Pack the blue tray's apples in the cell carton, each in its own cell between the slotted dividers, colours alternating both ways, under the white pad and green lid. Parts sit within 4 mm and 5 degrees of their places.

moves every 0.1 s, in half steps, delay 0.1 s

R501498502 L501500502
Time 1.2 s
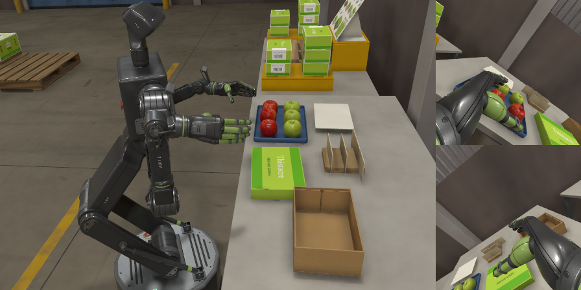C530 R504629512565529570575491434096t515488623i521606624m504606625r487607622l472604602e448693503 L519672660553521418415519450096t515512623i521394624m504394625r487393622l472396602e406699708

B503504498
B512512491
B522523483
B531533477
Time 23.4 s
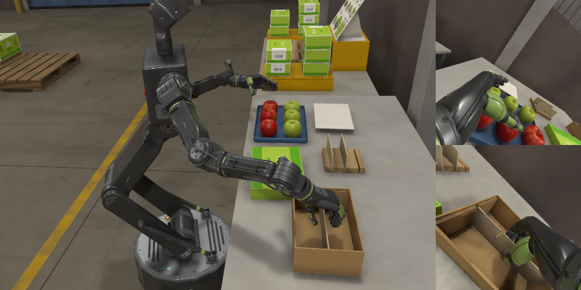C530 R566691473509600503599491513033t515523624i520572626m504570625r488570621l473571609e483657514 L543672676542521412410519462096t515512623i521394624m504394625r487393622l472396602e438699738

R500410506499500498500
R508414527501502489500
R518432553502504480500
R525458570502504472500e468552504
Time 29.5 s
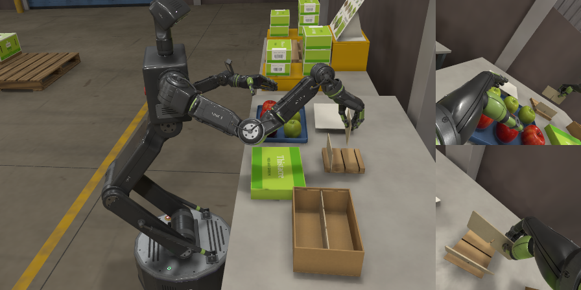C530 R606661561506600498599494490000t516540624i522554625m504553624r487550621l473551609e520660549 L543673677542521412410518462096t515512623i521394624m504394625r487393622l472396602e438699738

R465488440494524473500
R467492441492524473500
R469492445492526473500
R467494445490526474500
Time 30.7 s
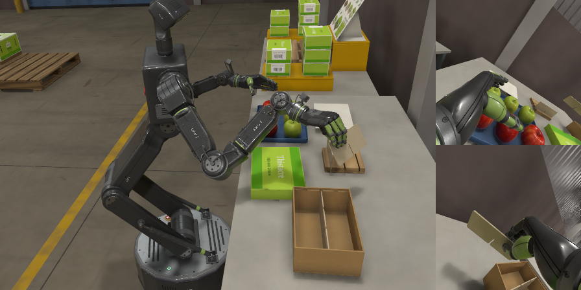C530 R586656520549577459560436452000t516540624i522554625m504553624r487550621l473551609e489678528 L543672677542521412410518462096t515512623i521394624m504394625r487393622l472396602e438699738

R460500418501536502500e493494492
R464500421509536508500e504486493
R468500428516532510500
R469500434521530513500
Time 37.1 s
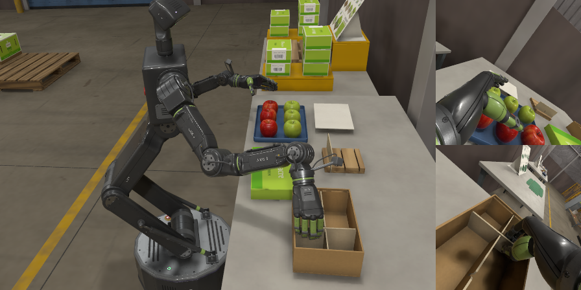C530 R557692460506600492503492400005t516537624i522557625m504556624r487552621l473555609e490672525 L543672676542521412410519462096t515512623i521394624m504394625r487393622l472396602e438699738

R498494501m500511501l500512500
R498470501t500497500r500507500l501507500
R499440502i499501500
R501414504499498498500l500502500
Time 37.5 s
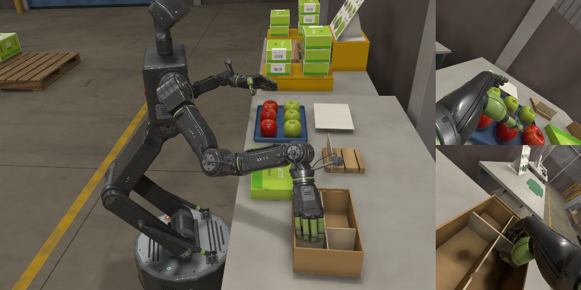C530 R557690460506600493503492400032t515523624i522571625m504570625r487569621l472571609e491672524 L543672676542521412410519462096t515512623i521394624m504394625r487393622l472396602e438699738

R503404511496496499500
R508418533487488500500
R515444556479480498500
R520470567474476497500
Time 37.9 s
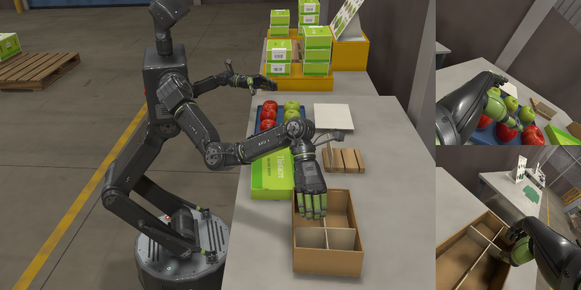C530 R558671463507599488507487401033t515523624i521571625m504570625r487571621l472573609e493666523 L543672676542521412410519462096t515512623i521394624m504394625r487393622l472396602e438699738

R520484567474476495500e472536504
R518490568474476495500e470532503
R518490568473476494500
R518492568475476493500
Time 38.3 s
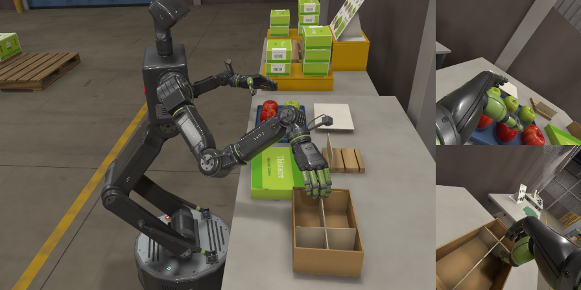C530 R563667478514594470524467409033t515523624i521571625m504570625r487571621l472573609e488673524 L543672677542521412410519462096t515512623i521394624m504394625r487393622l472396602e438699738

R518492568474476491500
R518492568474474489500
R519494569476474491500
R522494573480472489500
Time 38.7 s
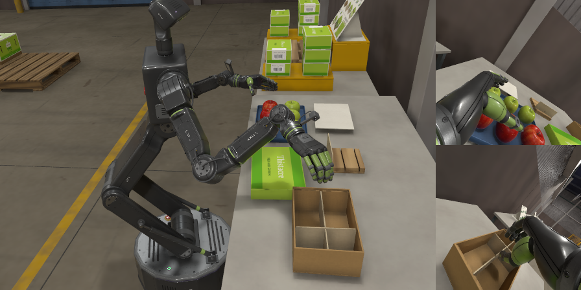C530 R568665492527585455538448424033t515523624i521571625m504570625r487571621l472573609e482680526 L543672676542521412410518462096t515512623i521394624m504394625r487393622l472396602e438699738

R523494577484468490500e482514501
R525496582490466495500e487508500
R528496586496466499500e501502502
R530496585503464503500
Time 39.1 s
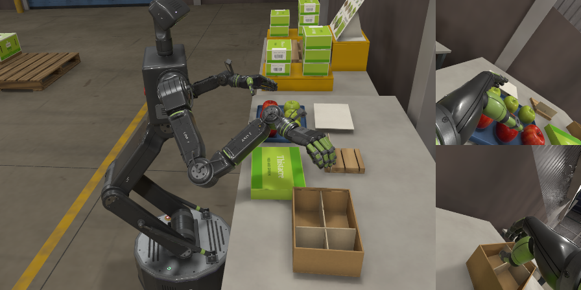C530 R574665509543577453550436441033t515523624i521571625m504570625r487571621l472573609e478683526 L543673677542521412410518462096t515512623i521394624m504394625r487393622l472396602e438699738

R529496581507464510500
R527498573511468515500
R527498567512472519500
R526498563513474523500
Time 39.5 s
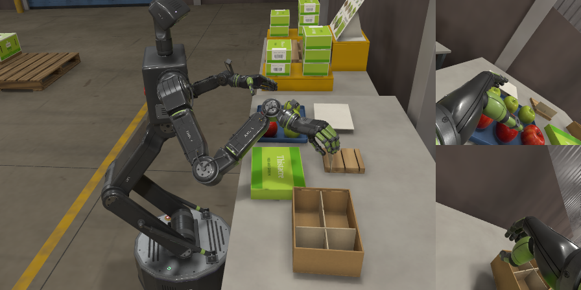C530 R581665528547582469568443454033t515523624i521571625m504570625r487571621l472573609e483682528 L543672677542521412410519462096t515512623i521394624m504394625r487393622l472396602e438699738

R522498560514474525500
R522500558512474526500
R524500559512474526500
R524500559510476526500
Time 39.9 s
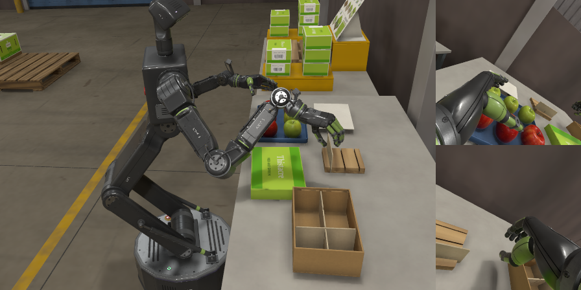C530 R586666541535592485585462465033t515523624i521571625m504570625r487571621l472573609e494678531 L543672677542521412410518461096t515512623i521394624m504394625r487393622l472396602e438699738

R522502560508476525500
R522504560508474525500
R522506560506474527500
R522514558506476525500
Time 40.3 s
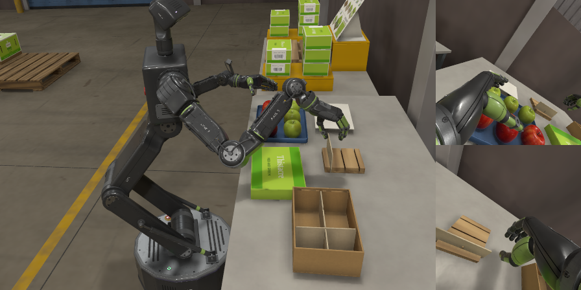C530 R591667555517598496596483480033t515523624i521571625m504570625r487571621l472573609e506673538 L543673677542521412410518461096t515512623i521394624m504394625r487393622l472396602e438699738

R520524552504480522500
R512534532502488514500
R502540512502494506500
R499532502
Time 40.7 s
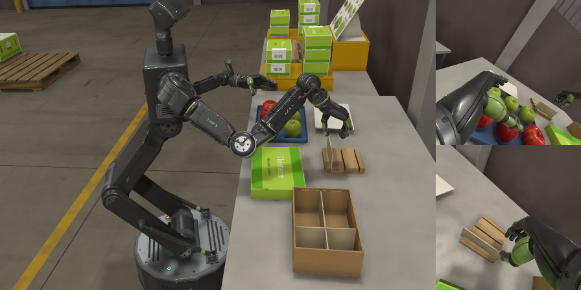C530 R595673565500600500600500494033t515523624i521571625m504570625r487571621l472573609e513669545 L543673677542521412410518461096t515512623i521394624m504394625r487393622l472396602e438699738

R498518499
R498508499
R498502501
hold
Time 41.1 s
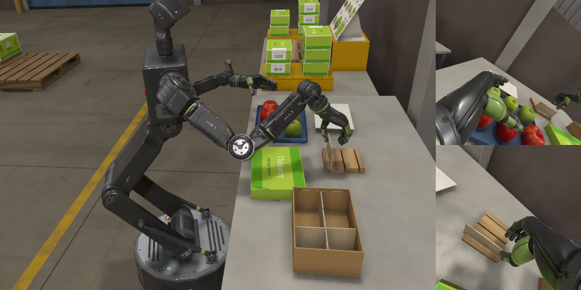C530 R595679566500600500600501495033t515523624i521571625m504570625r487571621l472573609e512672545 L543672677542521412410519462096t515512623i521394624m504394625r487393622l472396602e438699738

R498498501
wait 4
R498498499
hold
hold
